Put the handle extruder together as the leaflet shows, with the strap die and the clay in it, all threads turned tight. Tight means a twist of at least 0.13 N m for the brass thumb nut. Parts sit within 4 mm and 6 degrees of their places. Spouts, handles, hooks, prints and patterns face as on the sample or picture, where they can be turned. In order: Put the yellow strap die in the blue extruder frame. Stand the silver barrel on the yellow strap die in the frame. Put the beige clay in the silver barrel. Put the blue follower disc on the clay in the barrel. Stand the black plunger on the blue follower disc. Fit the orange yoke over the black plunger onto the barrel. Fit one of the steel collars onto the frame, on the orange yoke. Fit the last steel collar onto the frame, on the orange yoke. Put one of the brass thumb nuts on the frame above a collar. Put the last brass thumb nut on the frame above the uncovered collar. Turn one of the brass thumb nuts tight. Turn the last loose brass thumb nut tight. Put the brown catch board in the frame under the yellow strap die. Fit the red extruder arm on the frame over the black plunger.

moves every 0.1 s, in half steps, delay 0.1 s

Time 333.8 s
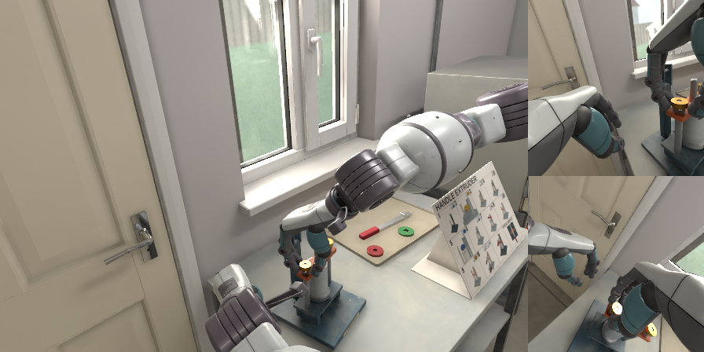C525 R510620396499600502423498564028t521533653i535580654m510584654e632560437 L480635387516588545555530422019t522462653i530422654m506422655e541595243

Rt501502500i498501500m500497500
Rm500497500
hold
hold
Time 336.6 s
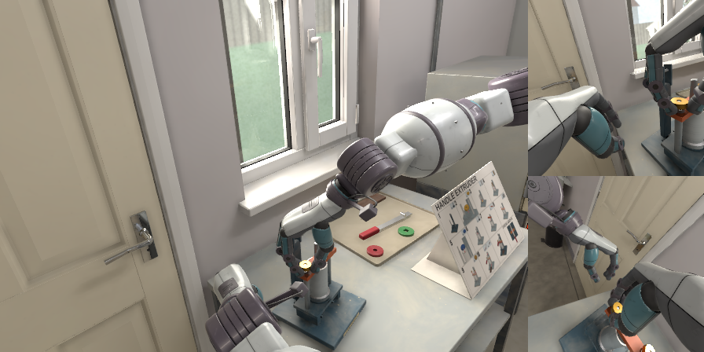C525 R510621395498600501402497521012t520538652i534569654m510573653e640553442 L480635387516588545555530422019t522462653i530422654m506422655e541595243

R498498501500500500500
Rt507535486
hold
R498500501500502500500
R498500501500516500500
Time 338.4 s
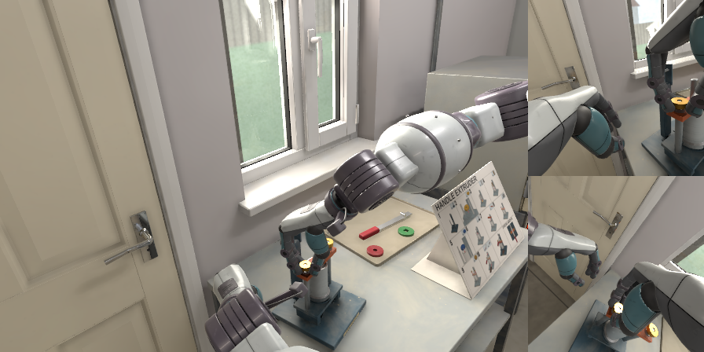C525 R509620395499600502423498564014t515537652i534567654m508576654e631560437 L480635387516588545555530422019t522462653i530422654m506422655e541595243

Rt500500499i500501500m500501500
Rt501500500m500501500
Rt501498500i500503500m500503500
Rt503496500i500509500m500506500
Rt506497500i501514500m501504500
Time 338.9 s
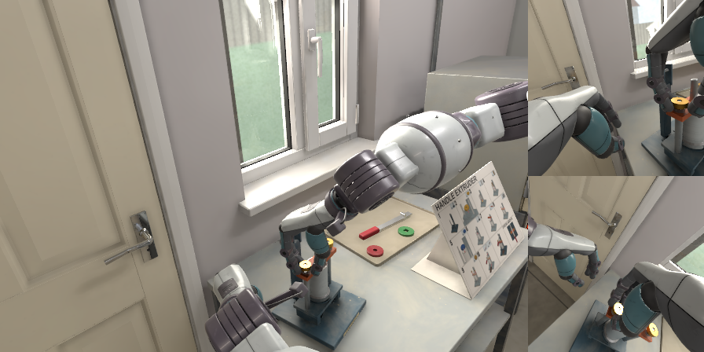C525 R510620395499600502423498564020t515534652i534570653m508580654e631560437 L480635387516588545555530422019t522462653i530422654m506422655e541595243

Rt505500501i500515501m501501500
Rt504502501i499507501
Ri499500501
hold
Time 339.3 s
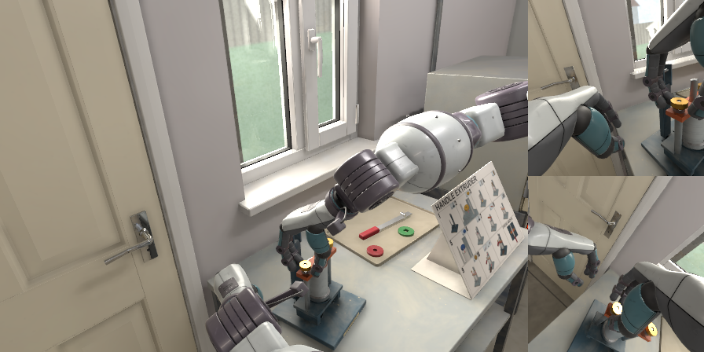C525 R510620396499600502423498564027t520534653i533583655m509581654e631560438 L480635387516588545555530422019t522462653i530422654m506422655e541595243

Rt501501500
Ri500499500
hold
R500496500
R500492500
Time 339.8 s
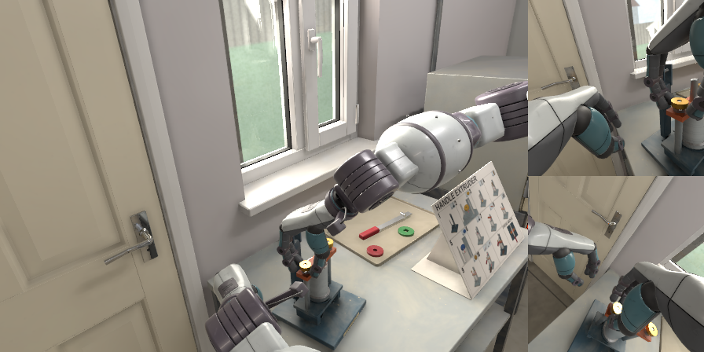C525 R510620396499600502423498564026t521535653i533581655m509581654e631560438 L480635387516588545555530422019t522462653i530422654m506422655e541595243

R500484500
R500474500
R500452500
R502432503t500502500i500498500m500499500e499468511
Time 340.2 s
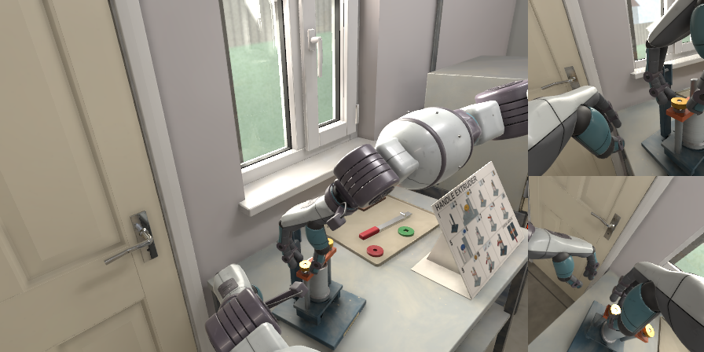C525 R510616396499600502423498564026t521535653i533581655m509581654e631558438 L480635387516588545555530422019t522462653i530422654m506422655e541595243

R512420516t500505500i500495500m500495500e509458518
R526424530t500505500i500495500m500492500
R545454551500504500500t500505500i500494500m500495500
R558488572501508502500t500504500i500494500m500495500
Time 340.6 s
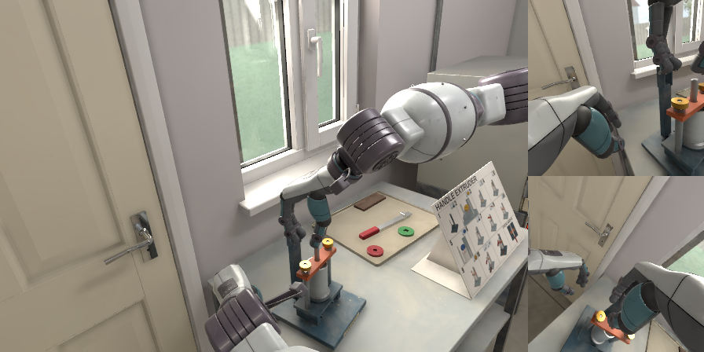C525 R515600402499600503424497565014t521540653i533575655m509574654e637550443 L480635387517588545555530422019t522462653i530422654m506422655e541595243

R565518581502508503500t500504500i500496500
R565534581502508503500t500503499i500498499e587476521
R566538578501510502500t501511497i499495498m500495498
R564536580502510503500t500499500i500499500m501500500
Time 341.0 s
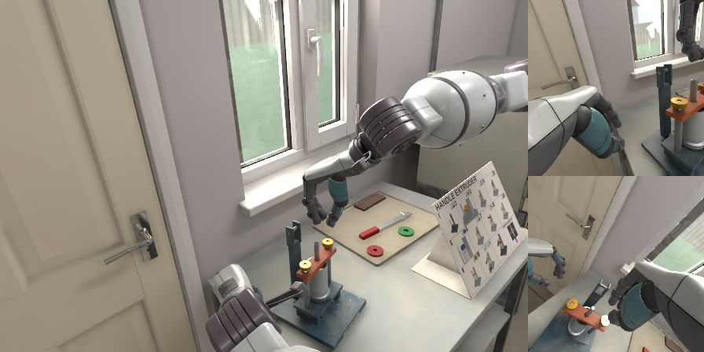C525 R527604417497600504428495569007t522544653i533571654m509571654e656545448 L480635387516588545555530422019t522462653i530422654m506422655e541595243

R564536580504510502500t500504499i500498500m500498499
R564538580504508502500t500507498i500496499m500497499
R562538581502508503500t501511497i499495498m499495498
R562538584502510503500t499495502i500503501m500502501e562466502
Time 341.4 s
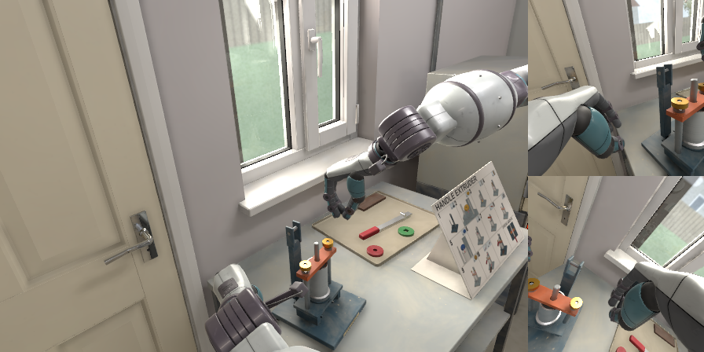C525 R541612435495600507433492573000t522551651i533567653m509568653e672540449 L480635387516588545555530422019t522462653i530422654m506422655e541595243

R559538586504510502500m500504502
R556536586504510502500i501504501
R556540586502508503500
R553536588502508503500
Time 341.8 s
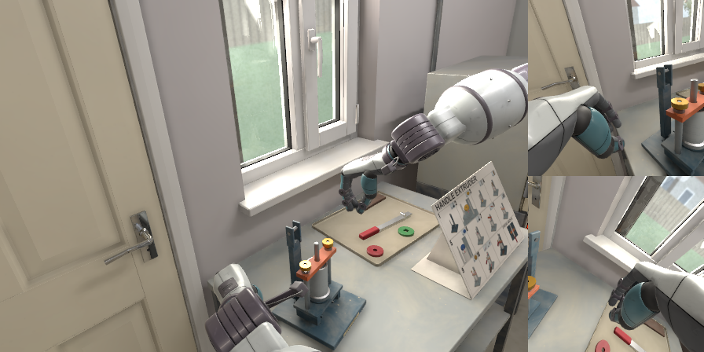C525 R555622455494599509439489578006t521545653i534571654m509571654e684534449 L480635387517588545555530422019t522462653i530422654m506422655e541595243

R550536588504510502500
R548536589504510502500
R547538590504510502500
R546536593504510502500
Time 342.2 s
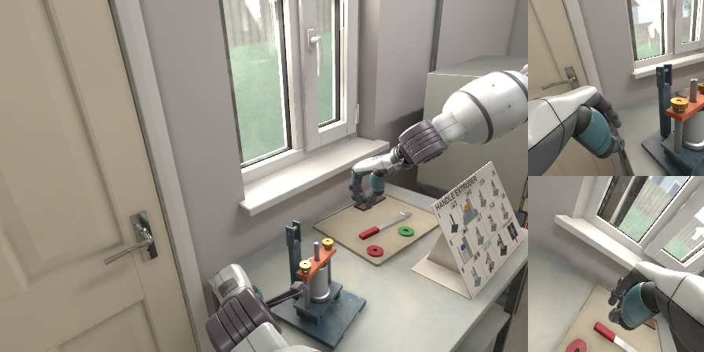C525 R564629472493599512444487582006t521545653i534571654m509571654e690531448 L480635387516588545555530422019t522462653i530422654m506422655e541595243

R544538590504508502500
R542536591502508503500
R542536594504510502500
R542536594505510504500
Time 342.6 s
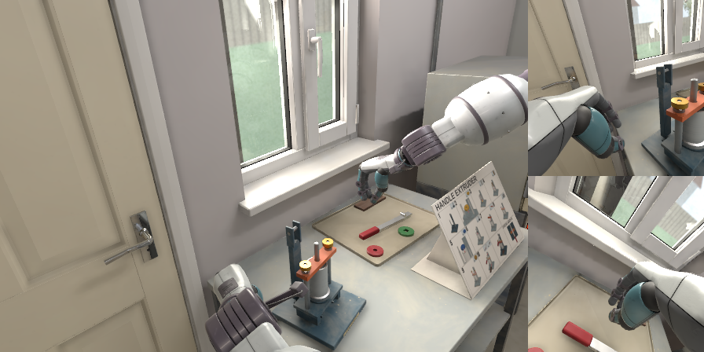C525 R575638495493599514450484585006t521545653i534571654m509571654e692531448 L480635387516588545555530422019t522462653i530422654m506422655e541595243

R541538592504510502500e493506501
R541536592504508502500
R534530583504508502500
R531532567504508502500
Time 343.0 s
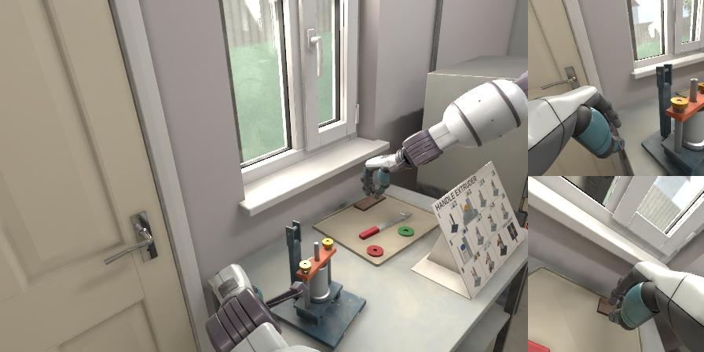C525 R582644513492598517455481588006t521545653i534571654m509571654e690533448 L480635387516588545555530422019t522462653i530422654m506422655e541595243

R519526541
R509520518
R502512503
R500506500
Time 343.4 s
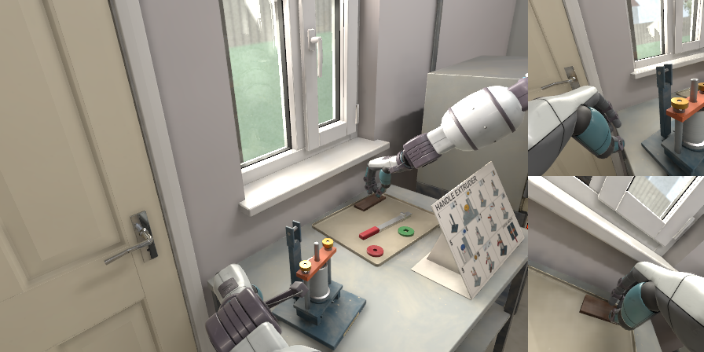C525 R586650520492598518458480589006t521545653i534571654m509571654e688536448 L480635387516588545555530422019t522462653i530422654m506422655e541595243

R500502500
hold
hold
hold
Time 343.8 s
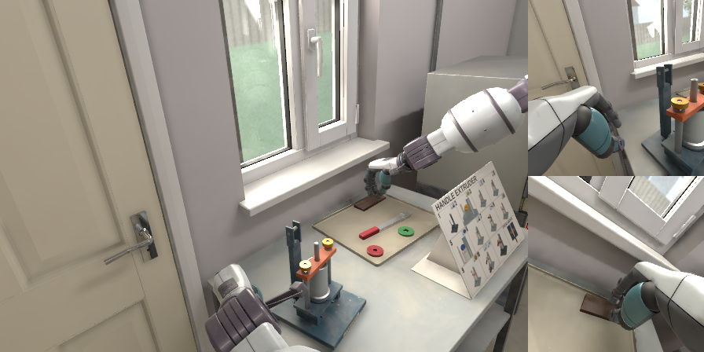C525 R586650520492598519458480588006t521545653i534571654m509571654e688536448 L480635387516588545555530422019t522462653i530422654m506422655e541595243

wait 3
R497502502
R495504506
R490508513502502499500
R486514518
R487520515
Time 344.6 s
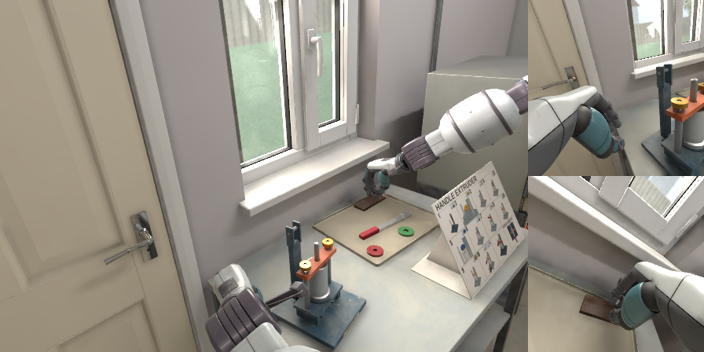C525 R584651522492598519459479589006t521545653i534571654m509571654e685539448 L480635387516588545555530422019t522462653i530422654m506422655e541595243

R490524510
R496520505501500502500
R500512500
R503510500t501499500
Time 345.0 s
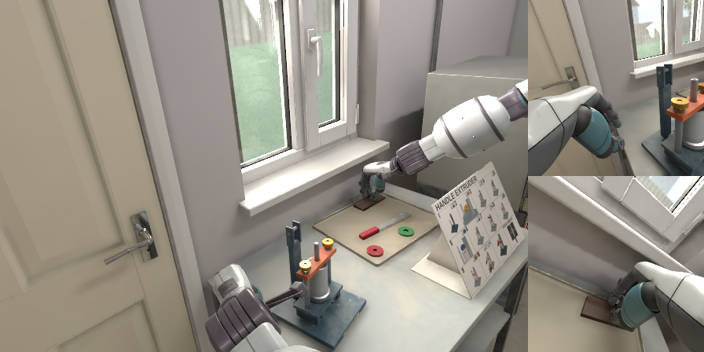C525 R583655524492598519459479589004t521546653i534571654m509571654e683542447 L480635387516588545555530422019t522462653i530422654m506422655e541595243

hold
Rt500497501
R500510500
Rt500496501
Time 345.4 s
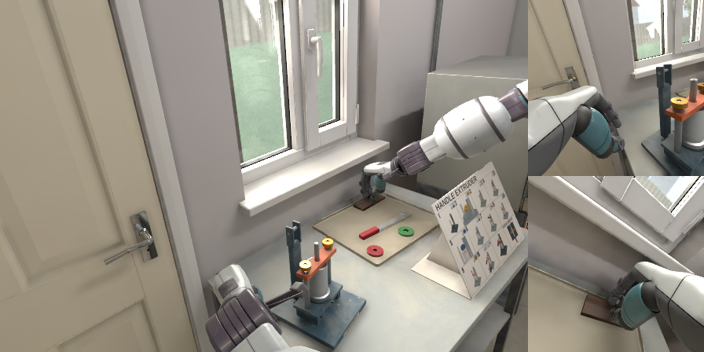C525 R583655524492598519459479589004t521547653i534571654m509571654e683542447 L480635387516588545555530422019t522462653i530422654m506422655e541595243

R502506496
R505504494t500495501
R509502485
R513502477t500494502
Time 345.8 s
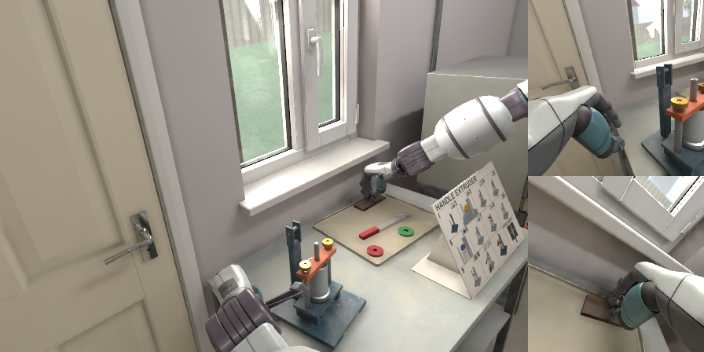C525 R584655522492598519459479589005t522546653i534571654m509571654e684541447 L480635387517588545555530422019t522462653i530422654m506422655e541595243

R515504473
R518504474
R518506474
R514506476
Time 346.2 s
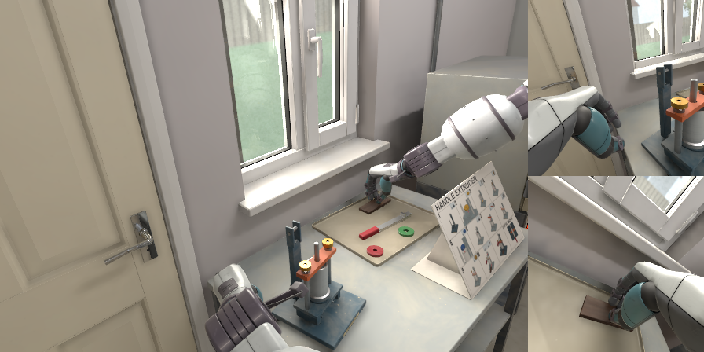C525 R587655517491598520459478589006t522545653i534571654m509571654e688538447 L480635387516588545555530422019t522462653i530422654m506422655e541595243

R513506480t499496501
R509504488
R505502494t499495501
R502496496
